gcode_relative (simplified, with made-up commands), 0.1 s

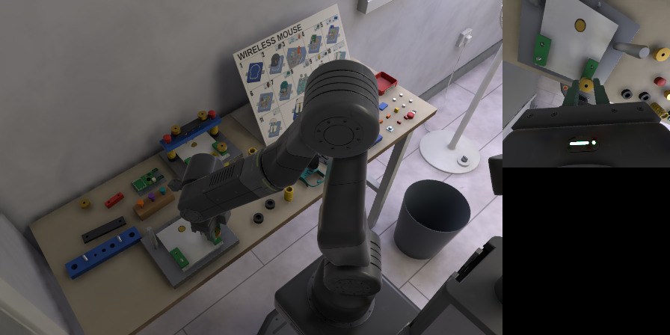R 347 169 72, 0 0 -100, 51 -86 0, 27. Base. Camera -125 396 945, 51 -38 -77, -62 -79 -2

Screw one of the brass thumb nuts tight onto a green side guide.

G91 G1 X0.3 Y0.4 Z-1.8 A0.0 B0.0 C0.0 S0.2
